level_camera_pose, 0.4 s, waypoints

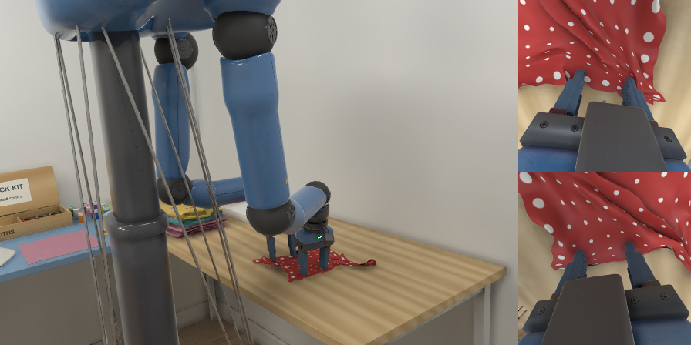R 115 553 1281, -6 99 11, 88 0 47, 58. L 34 553 1401, 4 99 -11, -93 0 -37, 58. Base. Camera 1368, -1 20 98, 100 7 0
R529638570494599511588500547058 L508638600504599489407500463058 B500500500

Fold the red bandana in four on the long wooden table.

R532639564494599511588500547058 L507639604505599490407501463058
